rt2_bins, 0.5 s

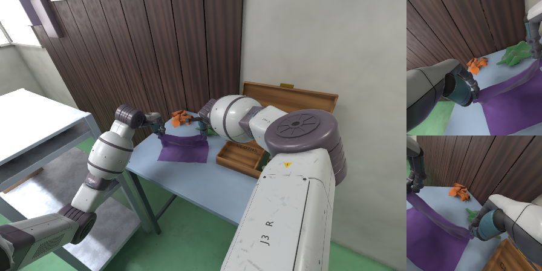R 888 241 968, 8 15 -99, 81 56 15, 0, tips 19 50 154, 30 61 154, 8 61 155. L 775 437 970, 18 -1 -98, -90 -41 -16, 0, tips 24 -54 151, 32 -70 155, 6 -63 152. Base. Camera 239 -205 1554, 65 45 -61, 52 -85 -8

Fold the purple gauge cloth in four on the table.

0 131 129 125 128 129 128 255 128 128 128 128 128 128 128 128 128 130 130 125 128 129 129 255 128 128 128 128 128 128 128 128 128 128 128 128
